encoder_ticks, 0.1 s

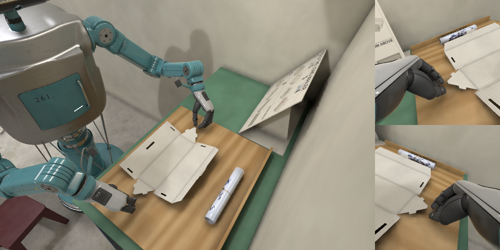R joints 50 8 -32 92 31 -76 35, 592 -6 34, -8 41 -91, 98 20 0, 8, tips 15 35 124, 22 58 125, 4 58 125. L joints 15 42 15 110 56 -75 25, 514 381 34, 8 -42 -91, -98 -20 0, 7, tips 15 -36 125, 21 -58 125, 4 -58 125. Torso joints 214. Camera 897 -84 673, -47 49 -73, 69 72 4
2617,2135,1681,3099,2395,1180,2447,8,15,35,124,22,58,125,4,58,125,2220,2531,2213,3297,2687,1199,2328,7,15,-36,125,21,-58,125,4,-58,125,214

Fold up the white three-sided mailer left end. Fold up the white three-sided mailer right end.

2631,2138,1640,3091,2396,1200,2483,8,16,35,124,21,58,125,4,59,125,2226,2518,2192,3312,2663,1200,2349,8,15,-36,124,21,-58,125,4,-58,125,215
